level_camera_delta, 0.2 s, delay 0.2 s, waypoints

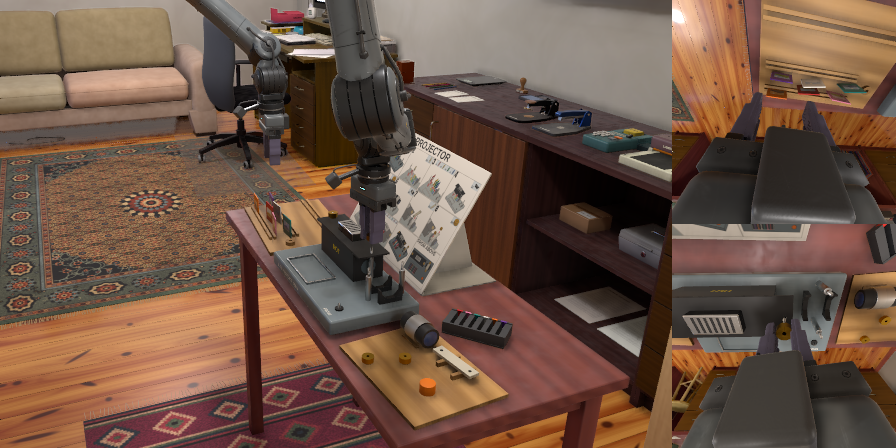R 79 570 1296, 0 100 0, 55 0 -84, 22. L -168 547 1760, 0 100 0, 29 0 -96, 59. Base. Camera 718, 0 39 92, 100 -1 0

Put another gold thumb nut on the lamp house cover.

R500521499500500500478 L500500500 B500500500
